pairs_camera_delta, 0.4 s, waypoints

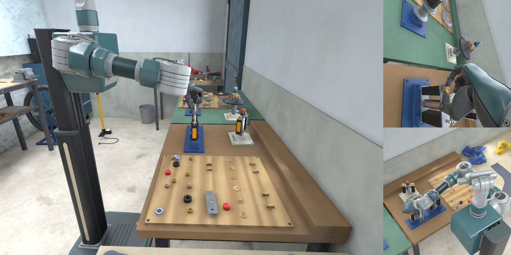R 23 -94 1096, 26 95 15, 64 -29 71, 6, tips 18 31 106, 21 63 108, 7 43 67, -9 40 59, -22 40 54. Base. Camera 440, 1 -92 -38

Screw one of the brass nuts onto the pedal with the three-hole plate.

rotation rx=+0.6 ry=-3.7 rz=-1.5 grip=+1 thumb thumb_x=+0 thumb_y=+0 thumb_z=+0 index index_x=-2 index_y=+0 index_z=+0 middle middle_x=+0 middle_y=+0 middle_z=+6 ring ring_x=-1 ring_y=+0 ring_z=+5 little little_x=+0 little_y=+0 little_z=+4 | base forward=-1 left=-1 turn_left=+0.0
